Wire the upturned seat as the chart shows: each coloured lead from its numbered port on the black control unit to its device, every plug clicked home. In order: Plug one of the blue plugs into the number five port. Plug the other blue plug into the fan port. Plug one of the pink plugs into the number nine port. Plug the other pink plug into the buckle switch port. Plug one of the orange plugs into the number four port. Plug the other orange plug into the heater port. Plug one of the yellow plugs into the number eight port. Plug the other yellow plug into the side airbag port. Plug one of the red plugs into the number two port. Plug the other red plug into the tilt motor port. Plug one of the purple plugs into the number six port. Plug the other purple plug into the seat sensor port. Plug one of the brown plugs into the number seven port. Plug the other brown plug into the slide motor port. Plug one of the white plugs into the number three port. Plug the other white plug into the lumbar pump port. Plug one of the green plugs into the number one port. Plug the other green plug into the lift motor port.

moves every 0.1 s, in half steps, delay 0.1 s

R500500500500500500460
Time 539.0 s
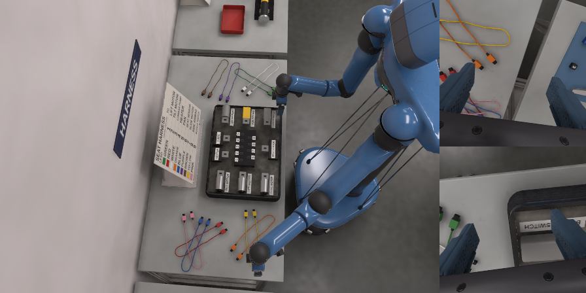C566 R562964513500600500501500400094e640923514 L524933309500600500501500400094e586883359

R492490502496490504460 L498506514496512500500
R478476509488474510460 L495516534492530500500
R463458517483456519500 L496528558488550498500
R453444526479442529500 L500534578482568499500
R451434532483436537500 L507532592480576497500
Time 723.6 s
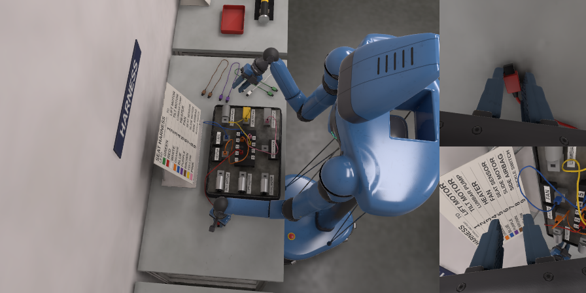C566 R505908506433568471574565482028e588918479 L482992364485597480419500559019e567917362

L500498500478500516500
L500500498493500505497
hold
L502500500500500500509
hold
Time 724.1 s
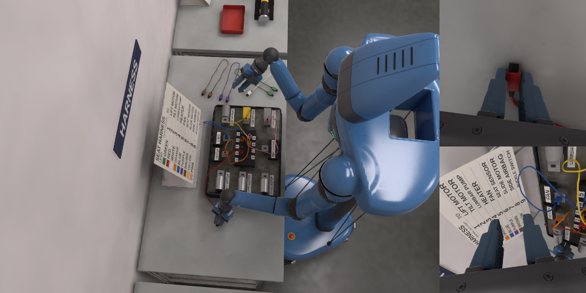C566 R505908506433568471574565482028e588918479 L482991364478593471420499559018e570918362

hold
hold
hold
hold
L502500502491500506500
L505498505480500512500
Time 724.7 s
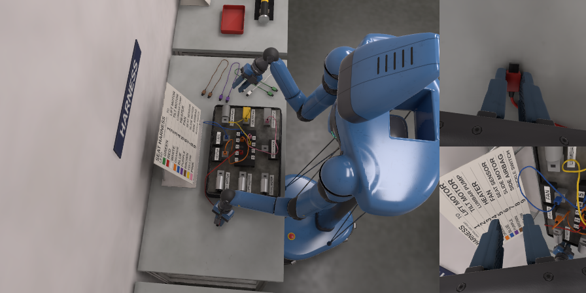C566 R505908506433568471574565482028e588918479 L482991364477593470419499559020e571918363

L508498509476500512500
L506498509480500512490
L503500506487500508490
L500500502494500503490
L498500500500500500500
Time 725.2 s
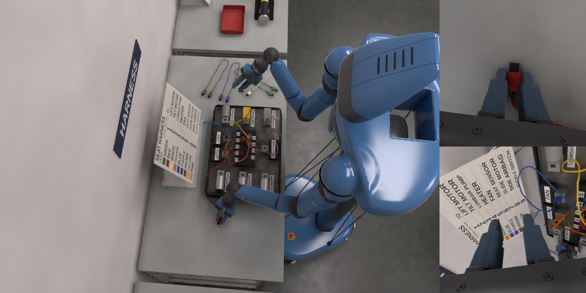C566 R505908506433568471574565482028e588918479 L483991366469584455419501559018e572918364

L500494498502500500491
L502470500502498500492
L503440506508496499492
L503412526527486491500
L504396544548476483500
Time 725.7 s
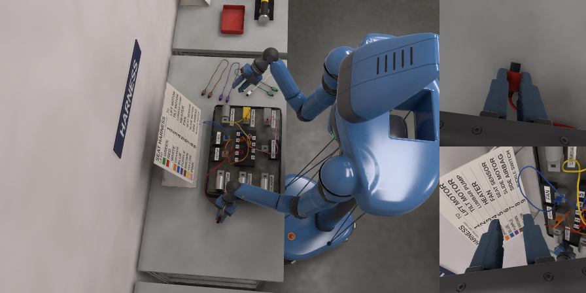C566 R505908506433568471574565482028e588918479 L483982367471587460417499556017e574919363

L502394557564474481500
L503398564573474479500
L505400564577476478500
L507396564580480480500
L512394571582486480500
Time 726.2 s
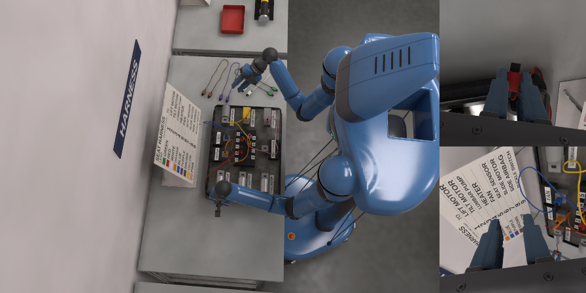C566 R503909506433569471574564482028e588918479 L482957384491598516405487528017e565917361

L518388582584490479500
L518414594583490477492
L506450582564494481500
L493482540530498489500
hold
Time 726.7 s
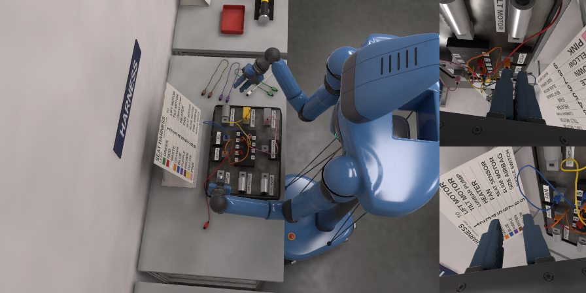C566 R506907506433568471574565482028e589918479 L486936405503568573401491512008e561916359

hold
hold
hold
hold
L492514475482498503536
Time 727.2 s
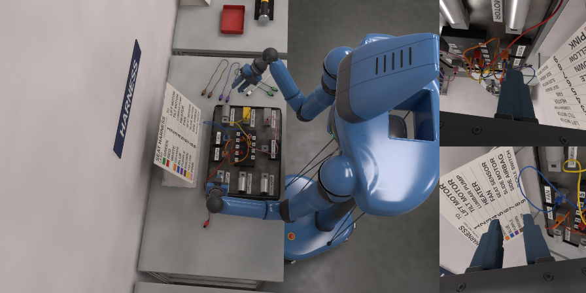C566 R505908506433568471574565482028e588918479 L484937405503567574401492512000e560916359

L479534449464498504500
L471550436446498507500
L472562432435502511500
L476562435429508514500
L479558441428512517500
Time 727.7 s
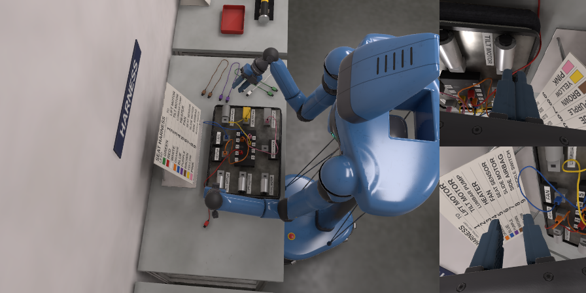C566 R505908506433568471574565482028e588918479 L478949390497592538402491516019e557914361

L480556443430516516500
L480558443432520516500
L478562443432524516500
L479566447435526513500
L485564460451522511500
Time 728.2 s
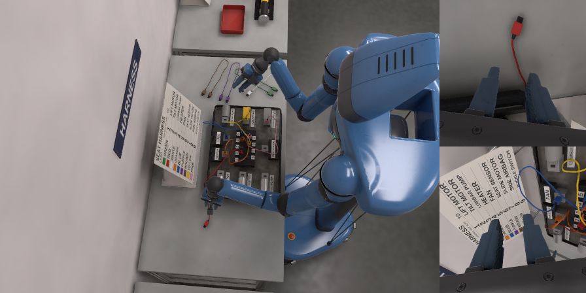C566 R505908506433568471574565482028e588918479 L472966375484596477408494540036e559915367

L492558475467516508500
L498534488483510505500
L500510498
hold
hold
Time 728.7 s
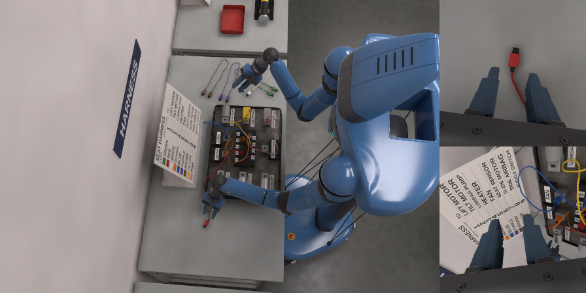C566 R505908506433568471574565482028e588918479 L471975370476588459413500550036e560915368

L494522491500500500496
L489544482
L486550480500502500500
L487548482
L489540486502502502500
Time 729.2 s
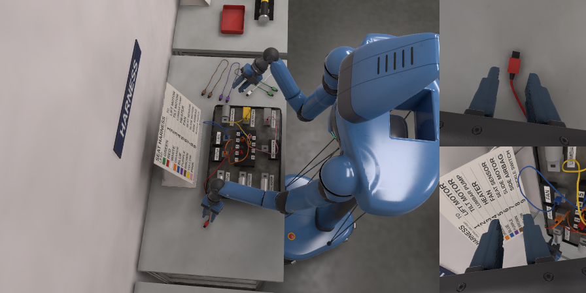C566 R505908506433568471574565482028e588918479 L468985366476588459414500550034e556914368

L492530491
L499522496
L500514498500500500468
L500506500
hold
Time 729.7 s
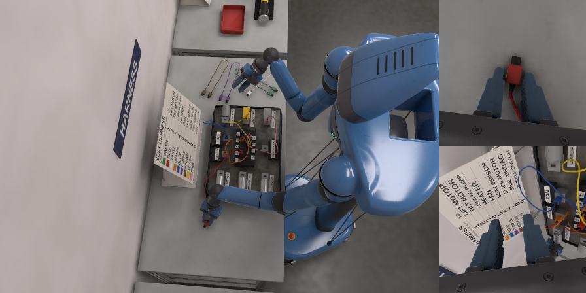C566 R505908506433568471574565482028e588918479 L467991365476588460414499551017e554913368

hold
L498498500
L479480506502498500500
L456458516506496499500
L436444531521488494500
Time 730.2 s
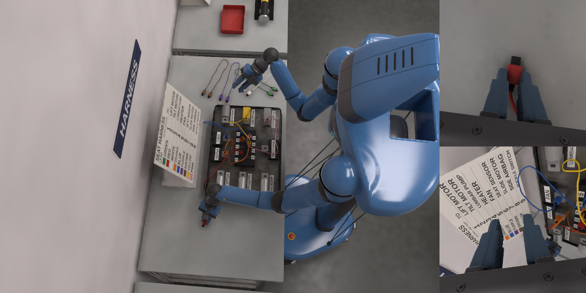C566 R505908506433568471574565482028e588918479 L462987366476589462413498550017e550911368

L428436543539480489500
L450414551552474487500
L488396557560472485500
L521390563568474482500
L547394569574476481500
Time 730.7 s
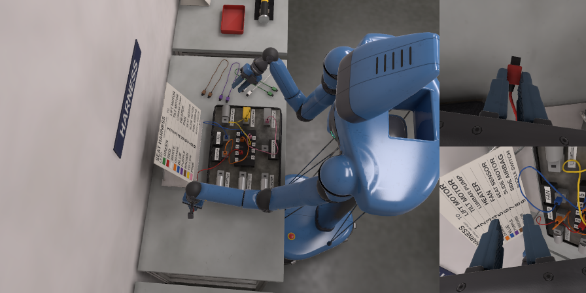C566 R504908506433568471574565482028e588918479 L453963381493600506404491525017e537904365

L566402574578480480500
L579412578580484480500
L584426587578490480500
L586442595574494483500
L580474600567498486500
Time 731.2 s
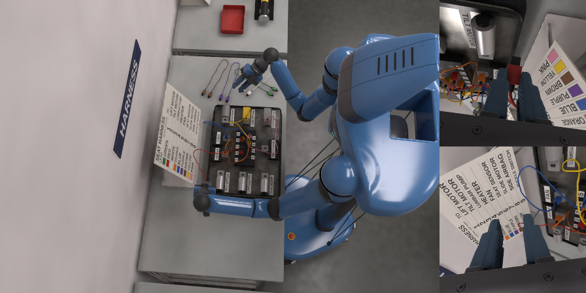C566 R505908506433568471574565482028e588918479 L474940404503571570400497507017e551912359

L572506597557502490500
L549534569538500495500
L523548537520500497500
L509536515508500499500
hold
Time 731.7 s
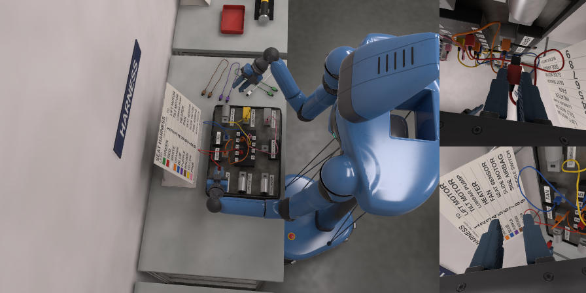C566 R505908506433568471574565482028e588918479 L484946419507547588400501507017e560915360

hold
hold
hold
L502500502
hold
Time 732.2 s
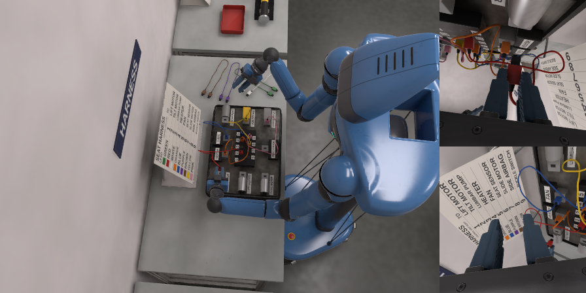C566 R505908506433568471574565482028e588918479 L484947419506547588400500507017e560916360

L502500502
hold
hold
hold
L500520500498502500500
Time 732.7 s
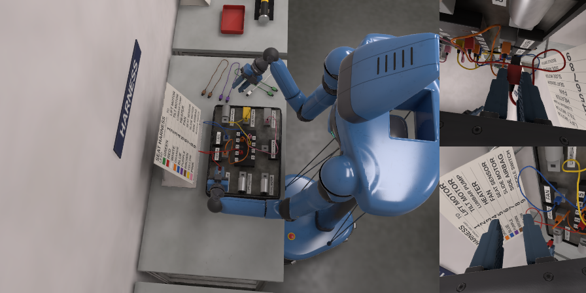C566 R505908506433568471574565482028e588918479 L485947420506547588400500507017e561916360

L500540498496504499500
L498542498
L498536500
L500526500
L502514500
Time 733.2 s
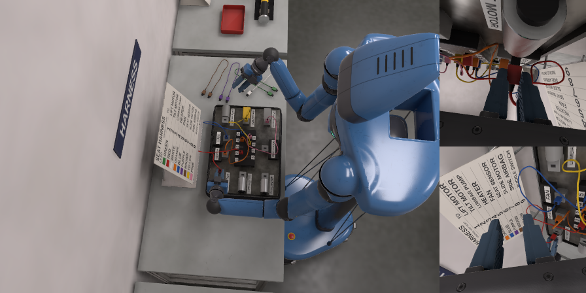C566 R505908506433568471574565482028e588918479 L484957420508548587400501509017e558915361

L502510500
L502510500
L500512498
L500518498
L500522500
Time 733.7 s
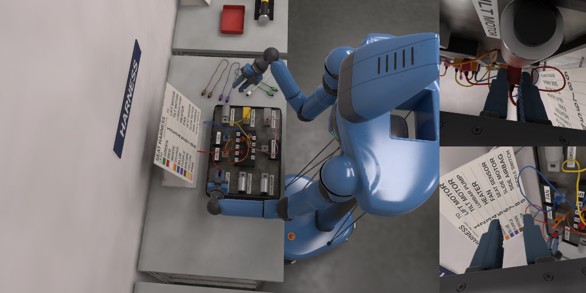C566 R505908506433568471574565482028e588918479 L484960420508548588400500509017e557915361

L502522500
L502522500
hold
hold
L500508500
L500502500496500499510
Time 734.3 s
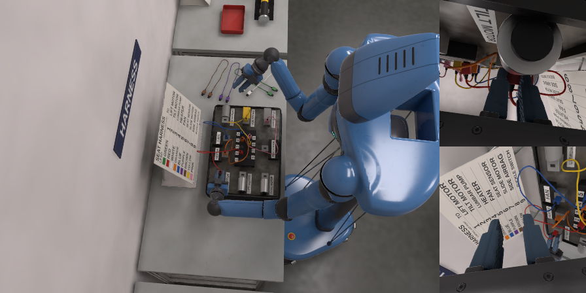C566 R505908506433568471574565482028e588918479 L484961419508547588400500509017e557914361

L500502500496500499507
hold
hold
L501494496
L500472480
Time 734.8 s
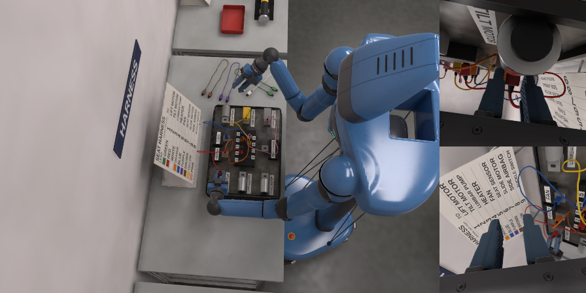C566 R505908506433568471574565482028e588918479 L484961419508548587400501509024e557915361

R502504500502500500540 L497448462
R503526495515498491540 L494426444500500502500
R508550490531496482540 L494412432501500504504
R518568489548492475540 L494410422497496515500
R531574491559488467540 L496412418494494525500
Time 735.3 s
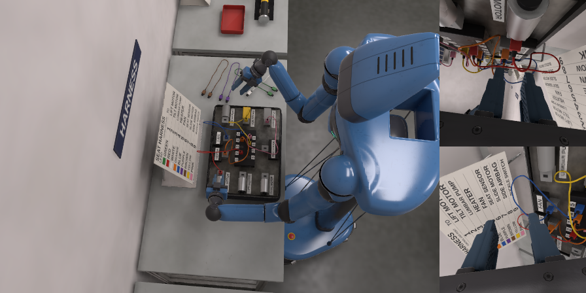C566 R506914505438576479578561491048e589918476 L483945408507549587400499508024e559915357

R544564496565484464531 L499420411490492534500
R554548505565482464500 L500428405485490539500
R559528512565482464500 L501432400479488542500
R560512516561484465500 L502438396473486543500
R551500515550486471500 L500440394468484540500
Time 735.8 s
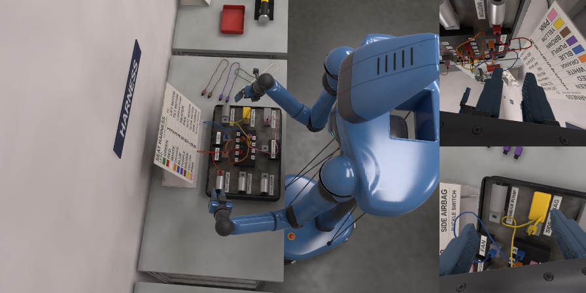C566 R520929505469591528592520535093e601920465 L483922379478559577407463501028e568918352

R539494512537490477500 L499438392466482536500
R519494507520494488500 L499438392467480532500
R505498503508498497500 L500446394468480526500
L499472413475486519500
L499500437484490511500
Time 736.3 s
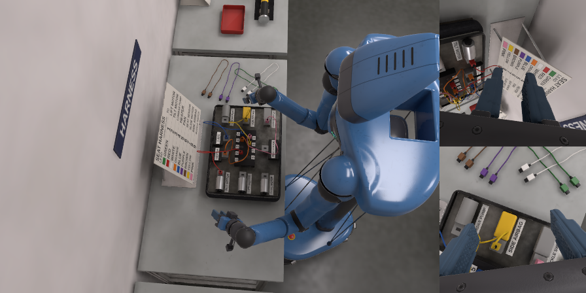C566 R527928508479585547590499543093e605920464 L483907350447568551422437501028e569917348

L500508465
hold
hold
hold
hold
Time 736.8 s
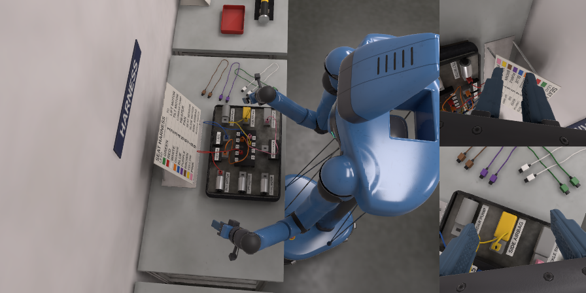C566 R526929508479585547590499543093e605920464 L483908344443568546424435502028e570918348

hold
R498500498 L498498498
hold
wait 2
L500500500 B500498501
B500490503
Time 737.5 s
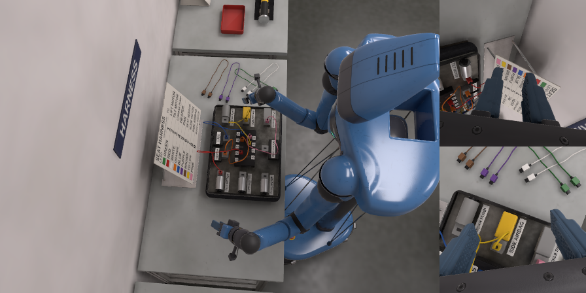C566 R526929507479585547590499543093e605920464 L483908344443568546424435502028e570918348

B500480505
B501470508
B501462510
B500455512
L501498508498500500500 B500450513
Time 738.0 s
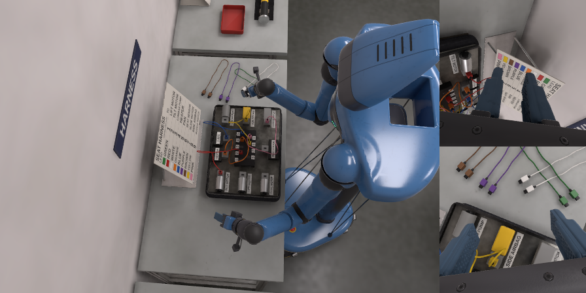C566 R525929522477585547589499546093e605920481 L487908357442568544424435499028e574917364

B501447514
B501446515
B500446515
B500449514
B500454512
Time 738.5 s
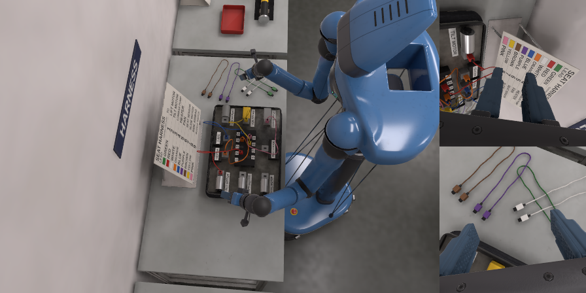C566 R522929546474586545586499551093e605920510 L493908379439568541424435496028e580918391

B500460510
B500468509
R500498494 B500478507
B500488503
hold
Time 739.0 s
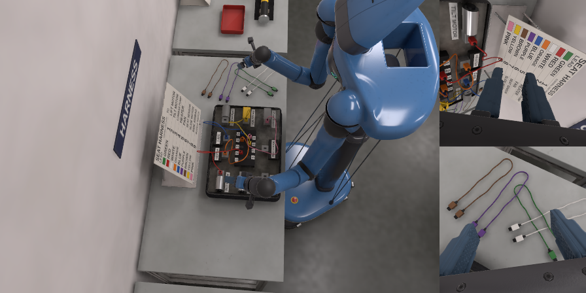C566 R520929560473586544585499553093e604920525 L496907392438568539424435494028e582918405

hold
hold
hold
hold
hold
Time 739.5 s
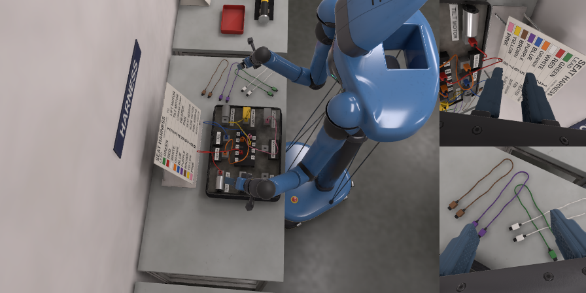C566 R520929559473585545585499553093e604920525 L496908391438568539424435493028e582918405

hold
hold
hold
R490512497490516509460
R480526497479534517460
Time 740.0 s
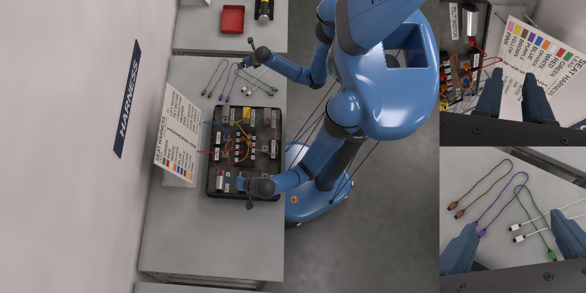C566 R519930559473586543587503549093e603920525 L496908391438568539424435493028e582918405

R474534497469548520460
R470536498463558520460
R472534498461564516460
R474532495459566514500
R478530493461566510500
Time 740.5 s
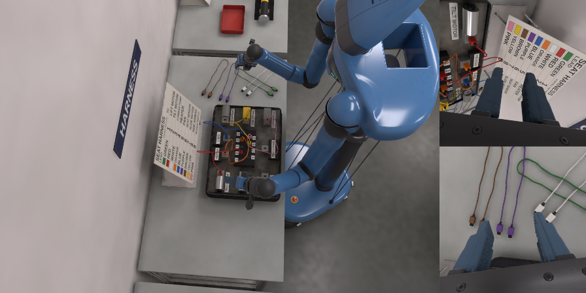C566 R511940558477594526596526491039e595920527 L496908391438568539424435494028e582918405

R480528495460566508500
R480526497462568506500
R480526497462568502500
R480524497464568500500
R480524497464570496500
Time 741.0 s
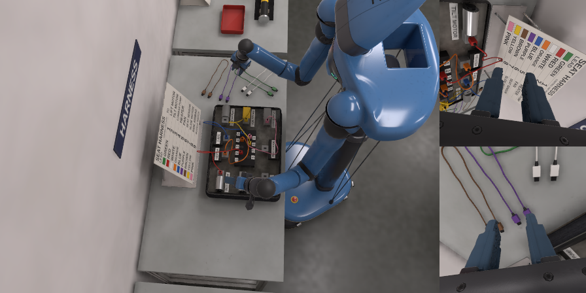C566 R506947557483598503567514427035e586919531 L496908391438568539424435493028e582918405

R482524497466570494500
R482522495465568492500
R482522495465568490500
R482522497467570486500
R482520497469570484500
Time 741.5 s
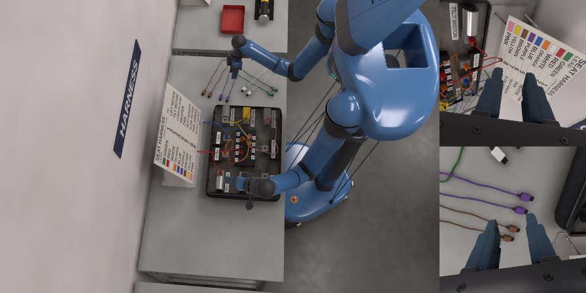C566 R500954556487597480506481402035e578917536 L496908391438568539424435493028e582918405

R482522497469568482500
R482522497467568480500
R482522497467568478500
R482522497469566476500
R482522497468566474500
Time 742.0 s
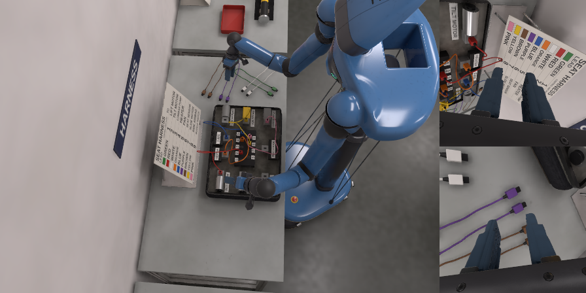C566 R495960555487590459442460430035e573914541 L496908391438568539424435493028e582918405

R482524497468564470500
R480524499468562468500
R480526497468562468500
R482528497468562466500
R480530497468562464500
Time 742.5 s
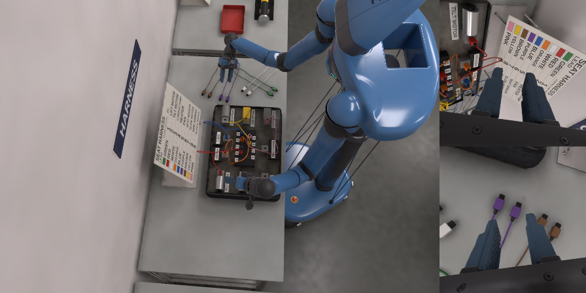C566 R489968554483579441404472490035e567911547 L496908391438568539424435493028e582918405

R482534497470558464500
R486536499474544469500
R492534500481530475500
R496520500491516486500
R500506500
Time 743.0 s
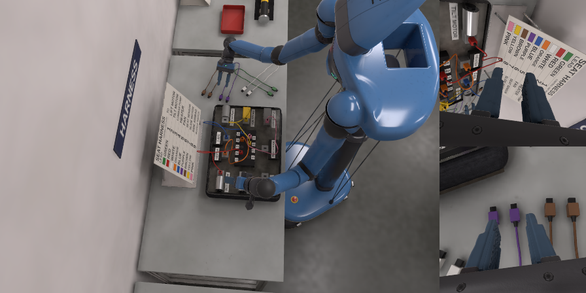C566 R486977554479570432404500529035e560906552 L496908391438568539424435494028e582918405

hold
R502498498500500500500
hold
R500504498500500500496
R495518488
